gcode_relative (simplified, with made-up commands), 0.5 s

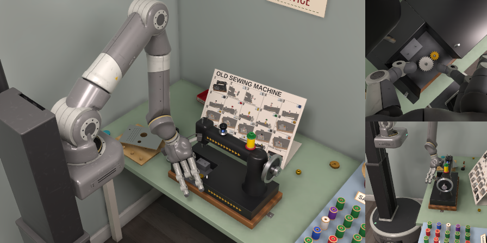R 478 -85 64, 32 -30 -90, -73 -68 -3, 42, tips 0 -33 158, 30 124 157, 0 32 161, -30 124 157. Base. Camera -494 -939 1321, 57 54 -62, 67 -74 -2

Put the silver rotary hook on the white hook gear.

G91 G1 X-6.6 Y37.1 Z41.5 A-1.0 B0.6 C-8.6 S46.1
